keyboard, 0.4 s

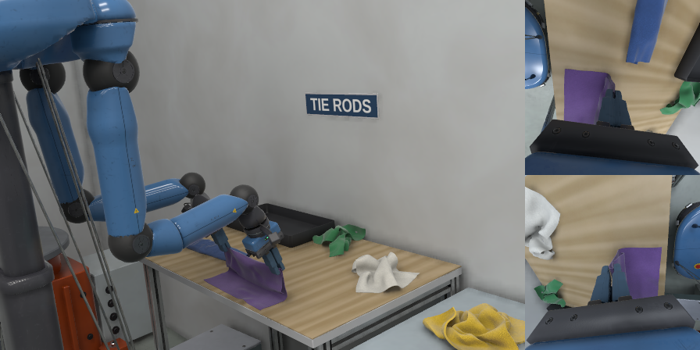R -17 592 1529, 30 93 22, -74 37 -57, 8. L -170 592 1742, 30 93 22, 73 -37 57, 3. Base. Camera 1544, -2 22 98, 100 9 0

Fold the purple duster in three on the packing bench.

R> x1 L> x3
